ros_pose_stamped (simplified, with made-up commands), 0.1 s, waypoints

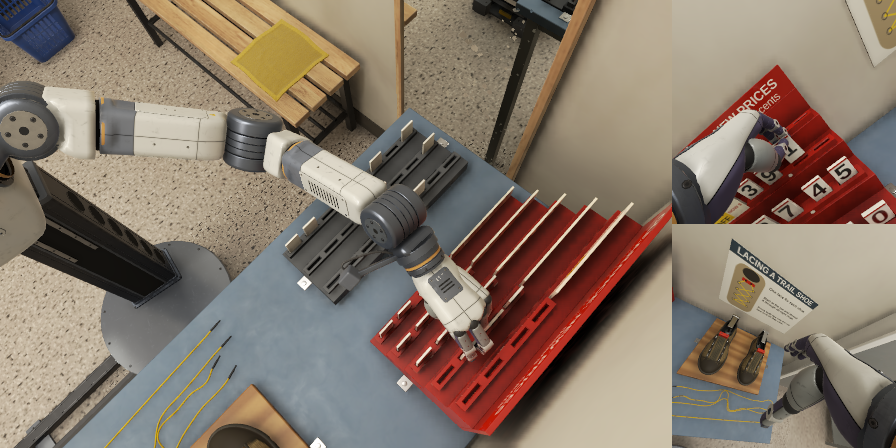R 498 6 506, 0 0 -100, 100 0 0, 96, tips 15 -12 123, 21 106 124, 4 106 125, -13 107 122, -28 104 102. L 669 577 207, 42 2 -91, -90 -4 -42, 0, tips 20 -61 114, 23 -74 128, 2 -69 128, -9 -33 67, -20 -33 62. Base. Camera 713 439 990, -37 10 -92, 55 82 -13
right_pose: {position: {x: 0.4976, y: 0.0064, z: 0.5063}, orientation: {x: -0.707, y: -0.707, z: 0.000, w: 0.001}}
right_gripper: {position: 0.0960}
right_thumb: {thumb_x: 0.0149, thumb_y: -0.0120, thumb_z: 0.1231}
right_index: {index_x: 0.0211, index_y: 0.1056, index_z: 0.1242}
right_middle: {middle_x: 0.0039, middle_y: 0.1063, middle_z: 0.1253}
right_ring: {ring_x: -0.0125, ring_y: 0.1067, ring_z: 0.1216}
right_little: {little_x: -0.0281, little_y: 0.1044, little_z: 0.1022}
left_pose: {position: {x: 0.6693, y: 0.5767, z: 0.2074}, orientation: {x: -0.706, y: 0.674, z: -0.150, w: 0.157}}
left_gripper: {position: 0.0000}
left_thumb: {thumb_x: 0.0195, thumb_y: -0.0606, thumb_z: 0.1141}
left_index: {index_x: 0.0227, index_y: -0.0736, index_z: 0.1280}
left_middle: {middle_x: 0.0024, middle_y: -0.0688, middle_z: 0.1281}
left_ring: {ring_x: -0.0093, ring_y: -0.0326, ring_z: 0.0669}
left_little: {little_x: -0.0198, little_y: -0.0335, little_z: 0.0624}
base: {forward: 0.0000, left: 0.0000, turn_left: 0.000}

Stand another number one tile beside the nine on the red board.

right_pose: {position: {x: 0.4978, y: 0.0058, z: 0.5060}, orientation: {x: -0.707, y: -0.707, z: 0.000, w: 0.001}}
left_pose: {position: {x: 0.6692, y: 0.5765, z: 0.2074}, orientation: {x: -0.706, y: 0.674, z: -0.151, w: 0.158}}
left_thumb: {thumb_x: 0.0200, thumb_y: -0.0640, thumb_z: 0.1111}
left_index: {index_x: 0.0224, index_y: -0.0718, index_z: 0.1276}
left_middle: {middle_x: 0.0026, middle_y: -0.0663, middle_z: 0.1275}
left_ring: {ring_x: -0.0096, ring_y: -0.0326, ring_z: 0.0671}
left_little: {little_x: -0.0185, little_y: -0.0341, little_z: 0.0627}
base: {forward: 0.0001, left: -0.0007, turn_left: 0.000}
